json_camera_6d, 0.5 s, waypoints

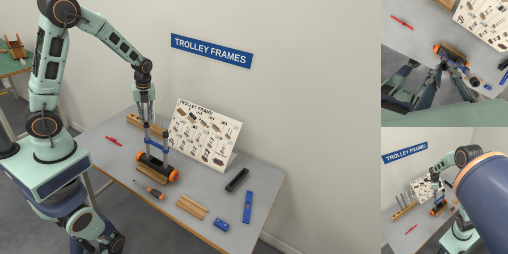R -213 -32 1128, -5 80 60, 98 -8 19, 20. Base. Camera 974, 6 -80 -60
{"arm": {"position": [-0.213, -0.032, 1.128], "rotation": [-0.197, -0.601, 0.775, 0.979, -0.081, 0.186], "gripper": 0.020}, "base": [0.000, 0.000, 0.000]}

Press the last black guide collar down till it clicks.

{"arm": {"position": [-0.226, -0.082, 1.156], "rotation": [-0.197, -0.596, 0.779, 0.979, -0.072, 0.192], "gripper": 0.041}, "base": [0.000, 0.000, 0.000]}
